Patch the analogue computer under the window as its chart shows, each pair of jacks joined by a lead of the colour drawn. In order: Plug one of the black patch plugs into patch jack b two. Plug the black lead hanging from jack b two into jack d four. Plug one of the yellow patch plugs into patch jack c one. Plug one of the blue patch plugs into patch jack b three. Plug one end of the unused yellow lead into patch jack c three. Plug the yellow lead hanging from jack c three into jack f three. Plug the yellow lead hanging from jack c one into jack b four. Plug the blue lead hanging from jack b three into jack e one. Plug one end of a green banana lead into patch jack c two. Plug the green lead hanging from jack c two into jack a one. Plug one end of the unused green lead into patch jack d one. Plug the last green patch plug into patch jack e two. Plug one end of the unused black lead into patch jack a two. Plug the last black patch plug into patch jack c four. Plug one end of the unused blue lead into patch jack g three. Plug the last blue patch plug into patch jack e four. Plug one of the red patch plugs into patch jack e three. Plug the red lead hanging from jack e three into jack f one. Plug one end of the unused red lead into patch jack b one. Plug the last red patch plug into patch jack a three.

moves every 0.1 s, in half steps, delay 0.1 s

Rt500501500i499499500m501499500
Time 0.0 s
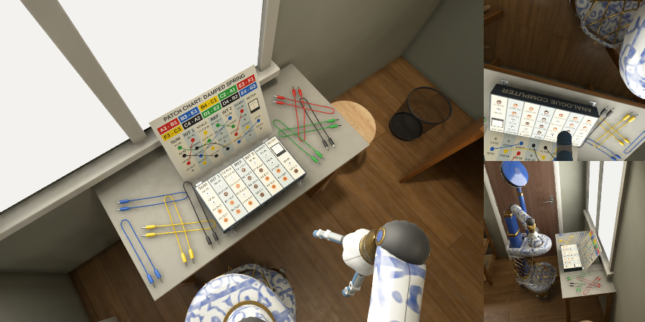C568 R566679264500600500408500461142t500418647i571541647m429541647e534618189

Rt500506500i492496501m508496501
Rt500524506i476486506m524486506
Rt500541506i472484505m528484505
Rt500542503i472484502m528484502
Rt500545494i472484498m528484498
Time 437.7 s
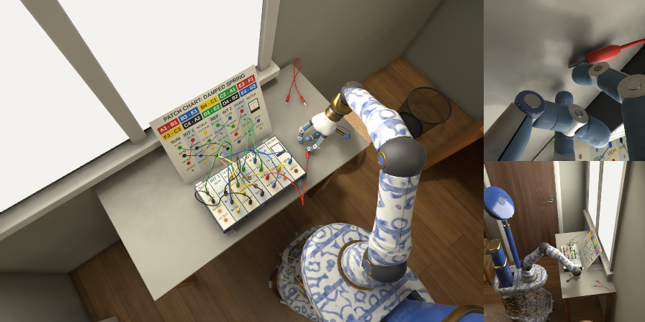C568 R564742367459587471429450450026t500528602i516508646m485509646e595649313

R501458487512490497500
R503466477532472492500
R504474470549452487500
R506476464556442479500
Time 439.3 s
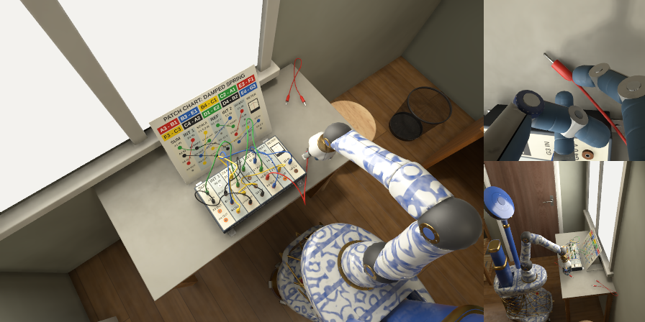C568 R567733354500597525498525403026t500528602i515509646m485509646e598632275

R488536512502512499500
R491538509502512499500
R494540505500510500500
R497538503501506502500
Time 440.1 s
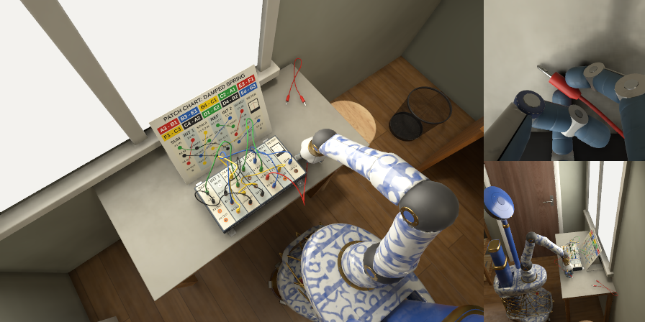C568 R564745357503597526487526404019t500528602i512503643m488504643e592635284

Ri505516506m496512506
Ri506520506m494515506
Ri505522506m493517506
R504524500
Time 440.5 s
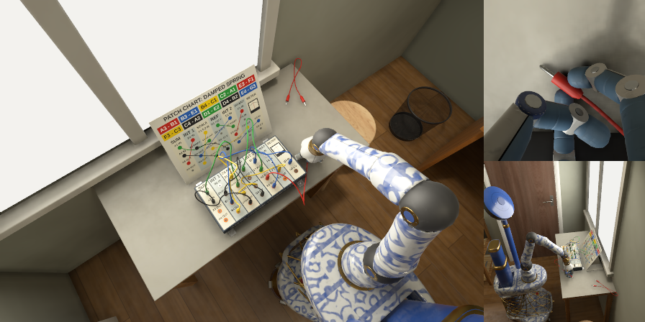C568 R564744357502596526487526404020t500528602i512506644m489507644e592635284

R504522498
R503520497
hold
hold
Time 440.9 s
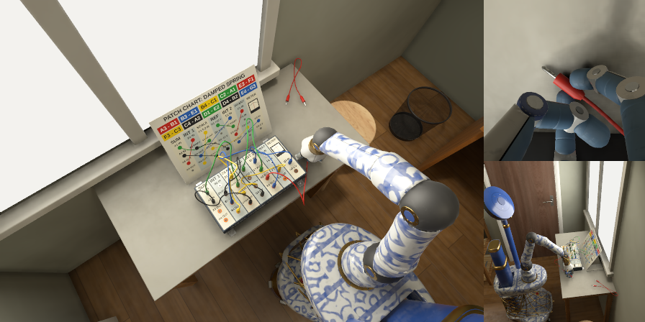C568 R564744358502596526487526404022t500528602i511508644m488508644e592635283

Ri489492497m511492497
Ri481487488m519487489
hold
hold
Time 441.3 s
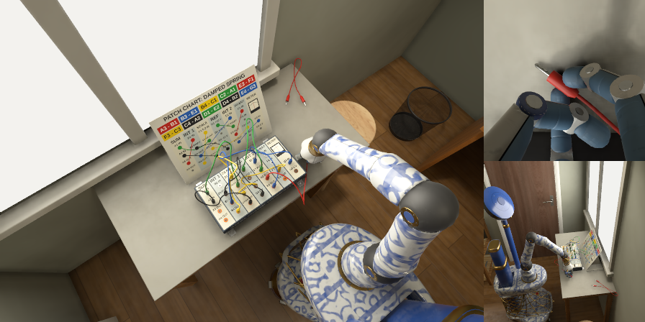C568 R564745356503597526487526404017t500528602i510499643m489500643e592635283

Ri483500492m516500493
R502510504
Ri483501493
hold
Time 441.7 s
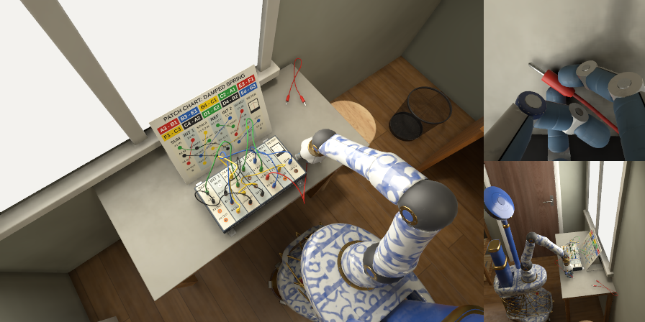C568 R564745357503597526487526404017t500528602i511497642m489497641e592635284

hold
hold
R503488501
R504466505502500499500
R518446525512508497500i483498491m516499492
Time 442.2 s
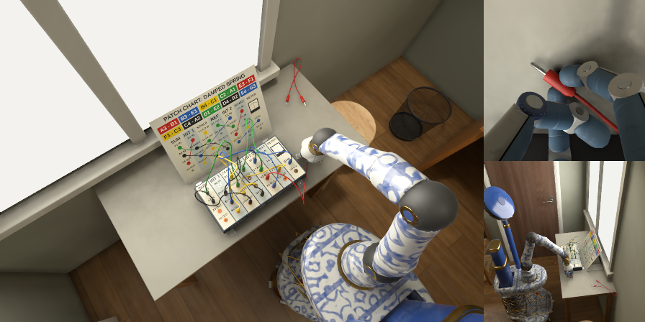C568 R565743357503597526487526404017t500528602i511499643m489499643e592635283

R534446546520516495500i482495490m517495491
R539480553516512497500i482493489m517493490
R535518548i482493489m518493489
R520538530m518494490
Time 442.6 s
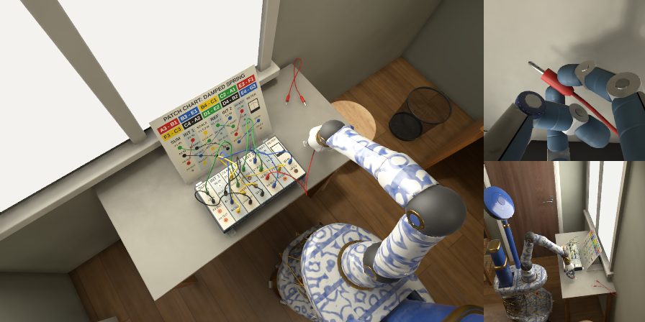C568 R572736367507593535481536409018t500528602i511495642m489495642e594634281

R507540510i482495490
R502526499
hold
R500500500
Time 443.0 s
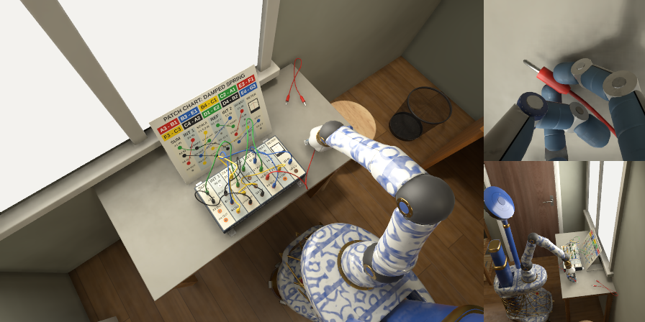C568 R573743369507593536481536409020t500528602i511492642m490492642e592636286

hold
Ri502503501m497503501
Ri514508502m486508502
Ri512507500m487507500
Ri514509501m486510501
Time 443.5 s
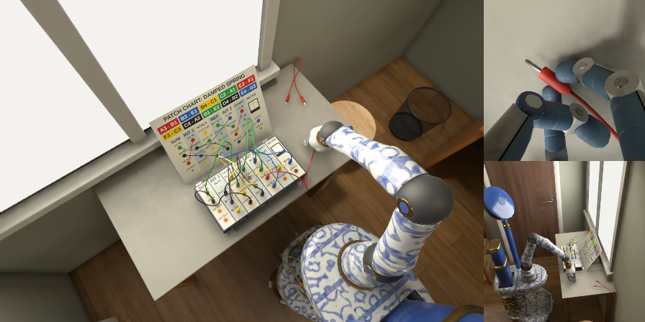C568 R573743369507593536481536409023t500528602i514494643m486495643e592636287

Ri501508503m499508503
Ri495507503m506507503
Ri492505502m508504502
Ri493503501m506502501
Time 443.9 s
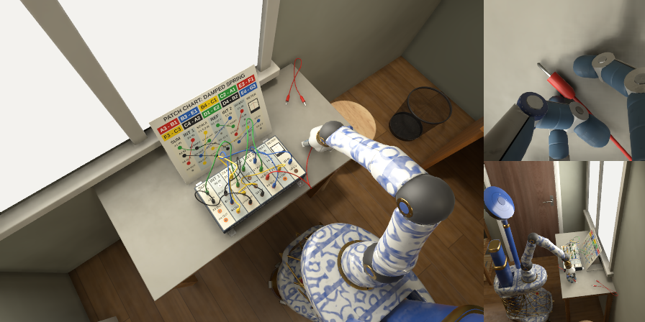C568 R573743369507593536481537409031t500528602i521506646m480506646e592636287

hold
Rm504502501
Rm505502501
Rm506503501
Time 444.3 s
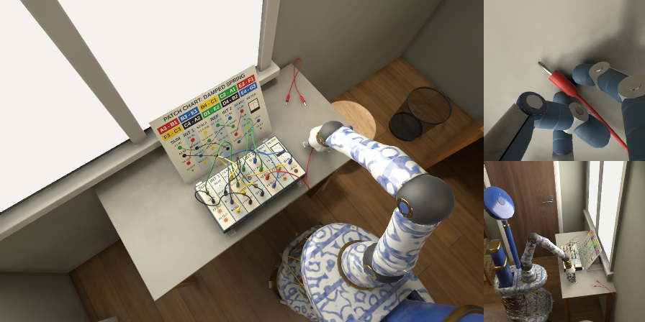C568 R573743369507593536481537409026t500528602i515508646m484508647e592636286

hold
Rm502502500
Rm498501499
Rm494501499
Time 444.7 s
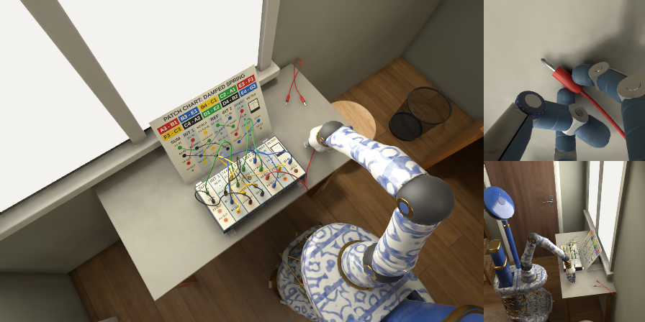C568 R573743369507593536481537409024t500528602i515508646m488509647e592636286

R502500499511502495500m491500498
R504500498529506491500m496499500
R501500497539506489500m500499501
R500500496542506490500m503500501e453502464
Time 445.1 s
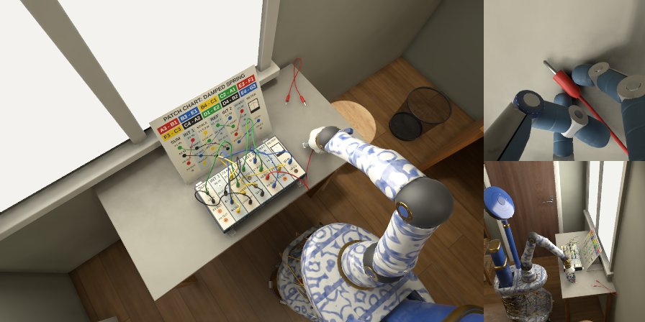C568 R574743369512587548480549415027t500528602i515508646m482508646e589635282

R497510497536504493500m504500501
R496524500524504496500m505501501
R499526503512502497500i500502501
R501520502i501509503m500510504
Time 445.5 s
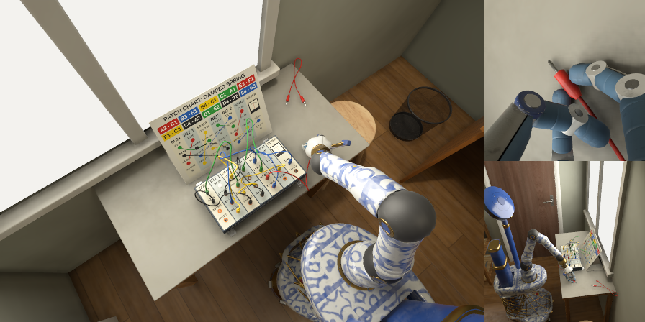C568 R573745369517574565480568429020t500528602i514501644m488501644e579637279

Ri502518505m495520506
Ri504527506m491529506
R502514505i503527506m490531506
Ri477505492m519507492
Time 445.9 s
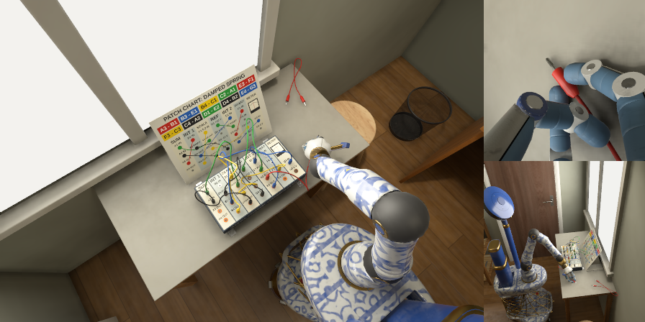C568 R574745369518573566481569430019t500528602i513502644m488502645e579637279

Ri471504486
Ri471504484
hold
hold
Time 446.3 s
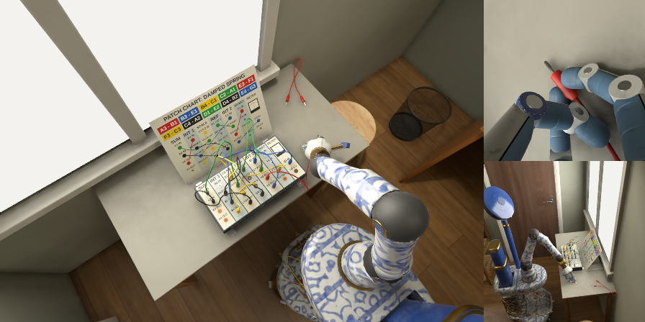C568 R574745369518573566481568430016t500528602i509500642m489500643e579637279

hold
hold
hold
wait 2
R498510505
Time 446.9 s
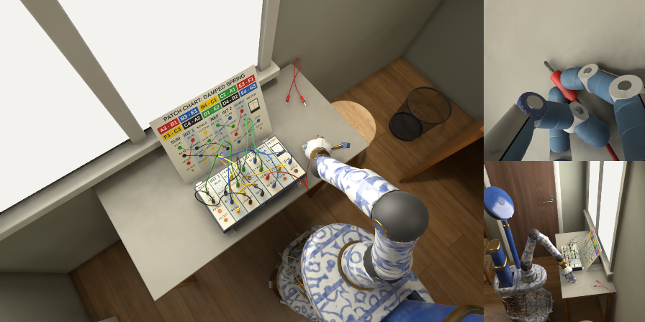C568 R574745369518573566481568430016t500528602i509500642m489500643e579637279

R498490505
R500464504498502501500
R501426502496504506500
R503396501491506513500i477497484m524498488
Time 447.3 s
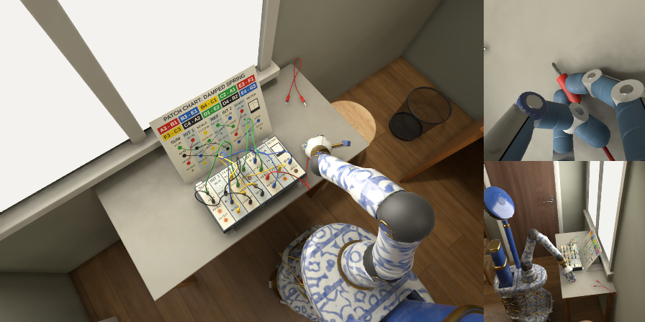C568 R574740369518574565480568429020t500528602i506509644m485508646e587634275

R505386502481510526500i477495484
R505386502471512537500
R498382501462516543500
R489376500458518548500
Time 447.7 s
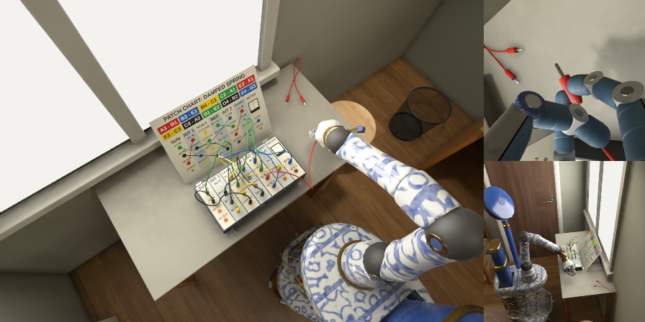C568 R575715369505586551460549422021t500528602i506509644m485508646e603631268

R466380493453520552500
R442394482450522551500
R414416475449522547500
R397440470447522543500
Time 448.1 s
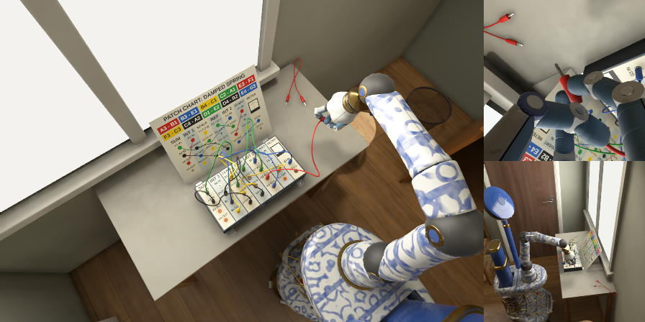C568 R564690366477595520438501422021t500528602i506509644m486508646e597632276

R388460465444520541500e441522559
R385478464440520538500
R401520470439520536500
R429572479442518533500
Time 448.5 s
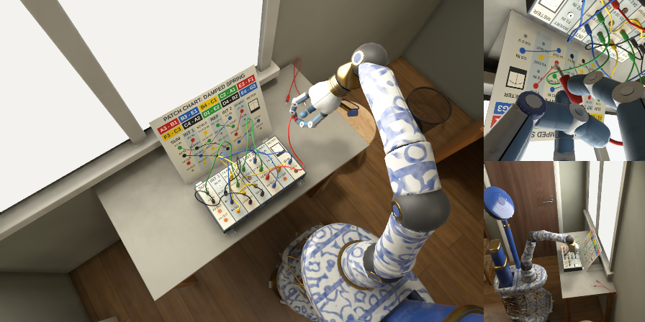C568 R542682358454588491433459438021t500528602i506509644m486508646e588636285

R458610488452514526500
R480628496464510518500
R489624494480506509500e470528540
R482614489493502503500
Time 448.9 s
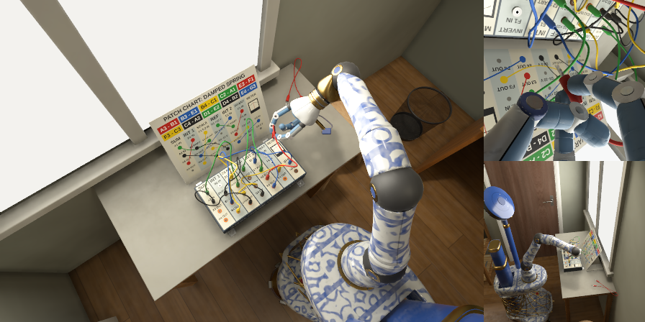C568 R531703354437570468439429465020t500528602i506509644m486508646e582642295

R474588485
R474556485
R482526489
R494508496
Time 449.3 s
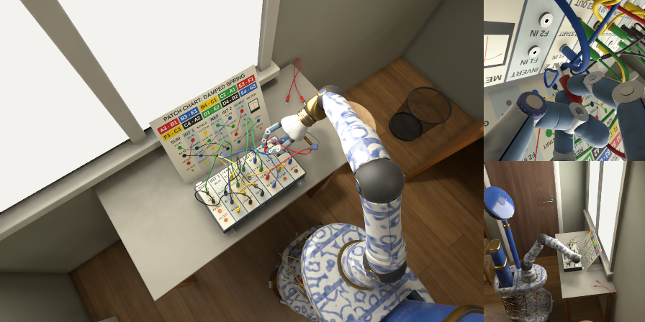C568 R526722351435568466440427468021t500528602i506509644m485508646e576645299

hold
hold
hold
hold
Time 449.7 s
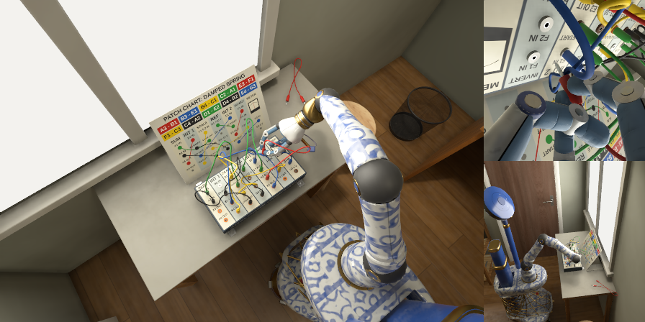C568 R525723351435568466440427468021t500528602i506509644m486508646e576646299

hold
hold
hold
R504504505
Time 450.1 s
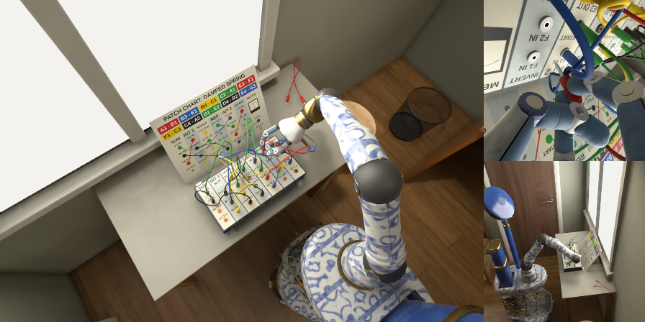C568 R525723351435569466439427468021t500528602i506509644m485508646e576646299

R511510510
R515512513
R512512512
hold
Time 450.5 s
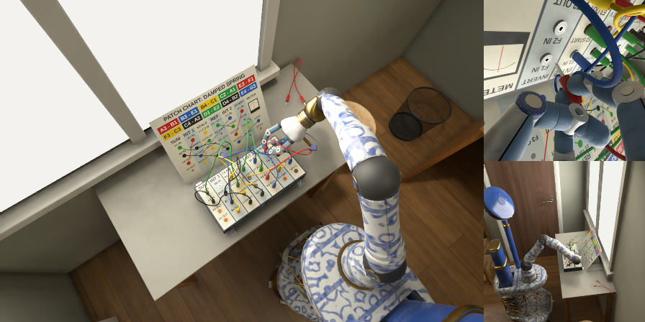C568 R528726353435569466439427468021t500528602i506509644m486508646e576647302

R503502503
hold
R500500500
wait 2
R499500498
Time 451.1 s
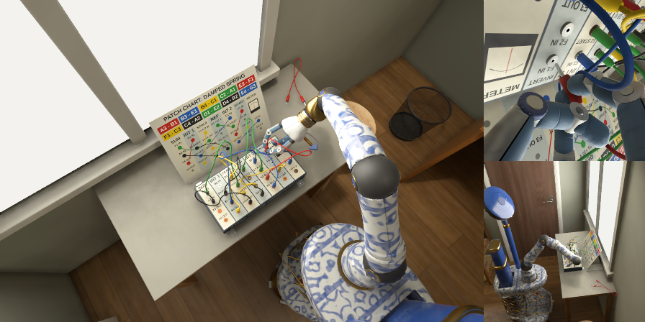C568 R528726353435569466439427468021t500528602i506509644m485508646e576647302

R499502498
R500506500
R501508502
R500506500
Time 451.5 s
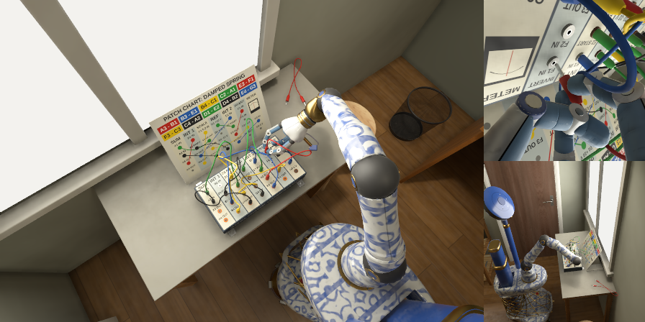C568 R528727353435569466439427468021t500528602i506509644m486508646e576647302

R499504498
R500502496
R501502493
R502502490
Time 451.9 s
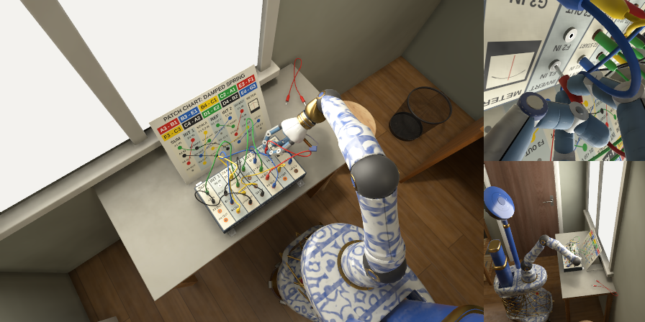C568 R528728353435569467439427468020t500528602i506508644m486509646e576647302

R500504491
R500508496
R500510500
R500512500
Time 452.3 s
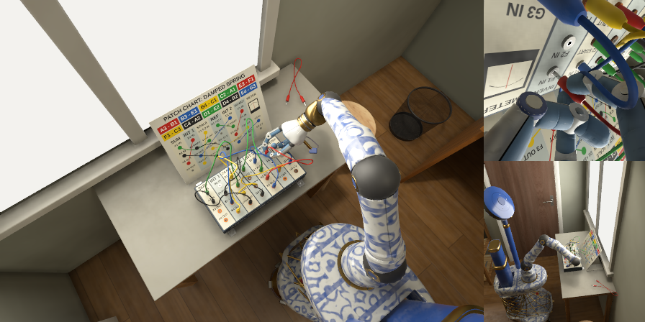C568 R528729352435568467440427468021t500528602i506508644m486510646e576647302

R499512498
R500508500
R500508500
hold
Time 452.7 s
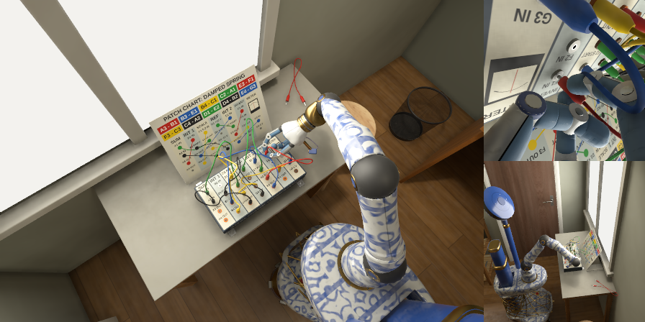C568 R528730352435568466440427468021t500528602i506508644m486511647e575648302

hold
hold
hold
Ri502503498m499497500
Ri511506498m498495499
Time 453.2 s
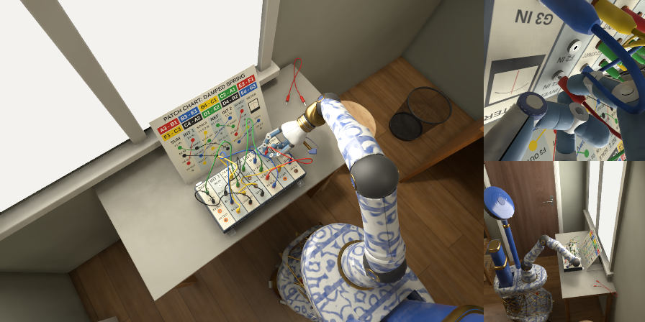C568 R528730352435568466440427468021t500528602i506508644m486511647e575648302

R499504498m498493499
Ri512506498m500494499
Ri505502501m502498500
Ri500500502m503502500
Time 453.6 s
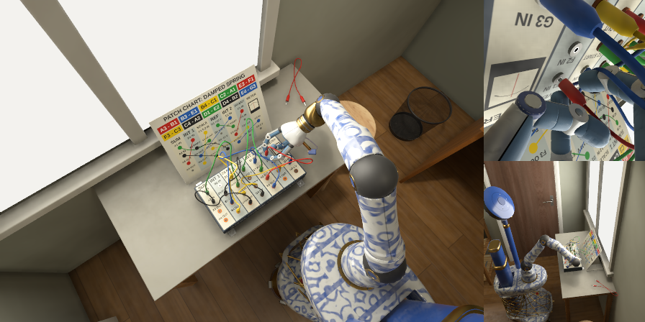C568 R528731351435569466439427468029t500528602i517515641m483504646e575648302

Ri497498502m503506500
Ri497498501m504509500
Rm505511500
Rm506509499
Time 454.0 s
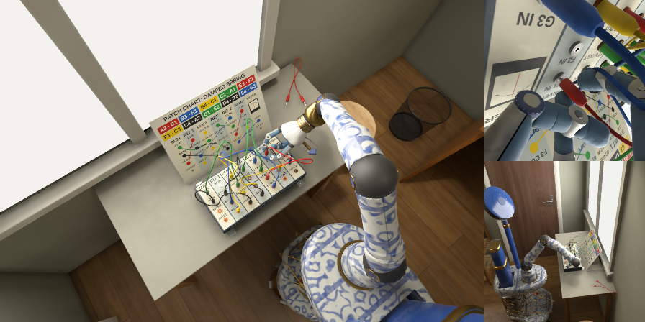C568 R528731352435569466439427468028t500528602i514513643m485511647e575648302

Rm506505499
Rm506499498
Rm505494497
R498492496m505489496
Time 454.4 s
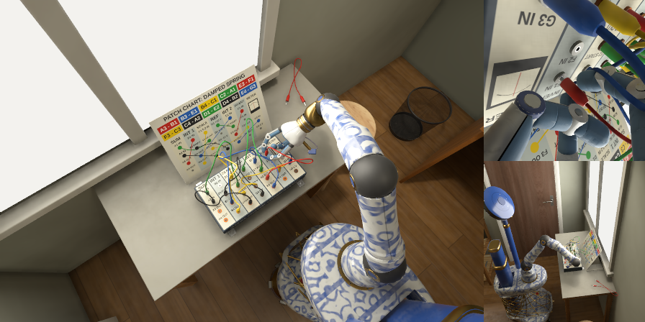C568 R528731352435569467439427468028t500528602i514513643m485513647e575648303

R495480498m505487496
R493472499m506487496
R493470499m506493497
R496476500m504503500
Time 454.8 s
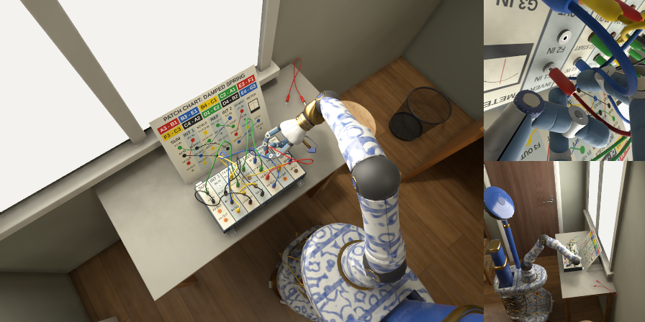C568 R527726352435569467439427468024t500528602i514513643m488498644e576646301

Rm501514502
Rm496523504
Rm493519503
Ri500498502m495502501
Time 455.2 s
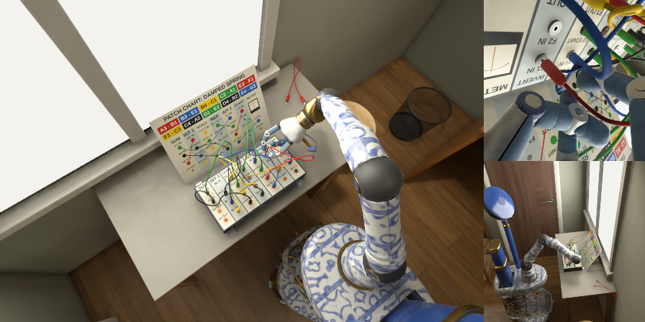C568 R526725352435569466439427468030t500528602i514513643m487519647e576646300

Ri490489500m511484496
Ri486487496m517480491
Ri484488493m517485490
hold
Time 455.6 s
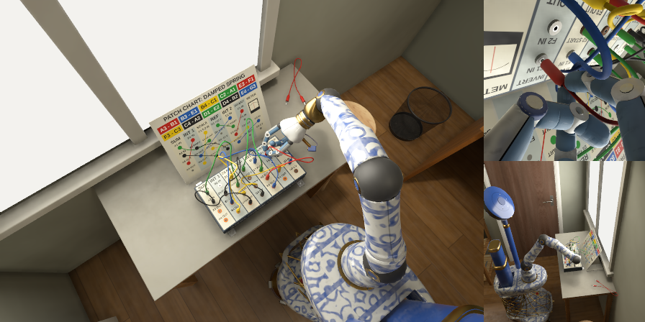C568 R526724352435568466440427468014t500528602i507504643m492506645e576646300

Ri485492490m516490489
Ri481492487m522488483
hold
Rm523490482
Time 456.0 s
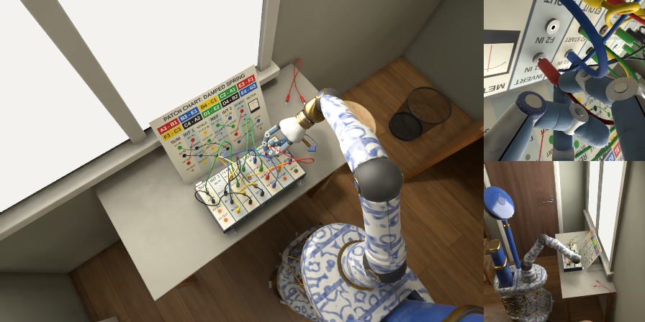C568 R526724351435568466440427468011t500528602i505500641m492503644e576646300

Ri483494488
Rm522491483
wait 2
R505510502
R505516502
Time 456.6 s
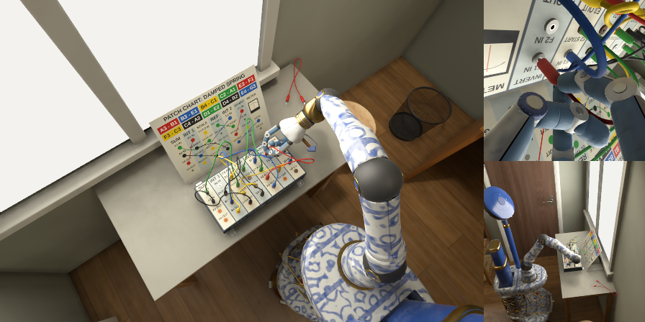C568 R526724351435568466440427468011t500528602i505499641m493502643e576646300

R503522503e489508505
R503528501
R500532500
R501530502
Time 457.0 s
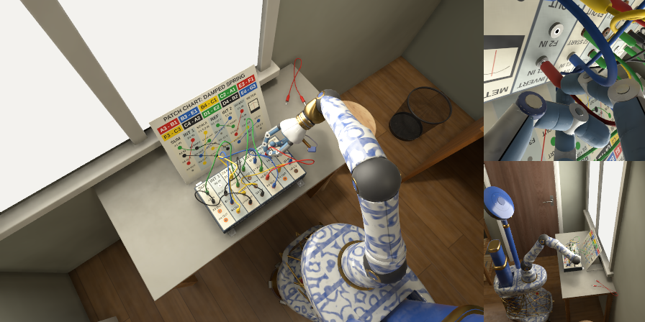C568 R526726351435568466440427468012t500528602i504503641m493506643e575647301

hold
R500524500
hold
hold
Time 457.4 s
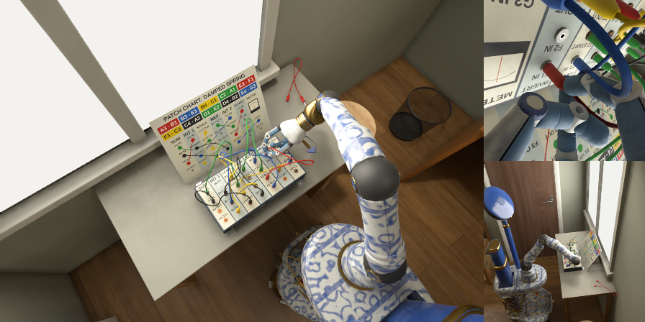C568 R527727351435568467440426468015t500528602i504506641m492509643e575647301

R498522501i499499499m507494494
Ri514508502m489506498
Ri513507501m488505498
Ri516505501m487502497
Ri509503502m492501501
